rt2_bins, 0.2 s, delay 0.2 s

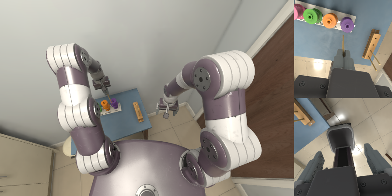R 341 -79 290, 0 0 -100, 0 -100 0, 94. L 466 330 283, 0 -1 -100, 40 -92 1, 5. Base. Camera 14 7 920, 56 5 -83, 9 -100 0

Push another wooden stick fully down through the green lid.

0 128 128 128 128 128 128 0 124 163 131 128 128 128 255 128 128 128
